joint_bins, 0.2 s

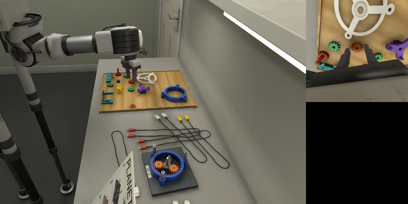R joints 21 101 -106 115 -87 71 56, 605 249 37, 1 0 -100, 60 -80 0, 42. Torso joints 638. Base. Camera 587 -802 641, 11 80 -59, 99 -12 2

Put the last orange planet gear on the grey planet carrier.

127 126 126 127 125 127 129 98 128 128 128 128
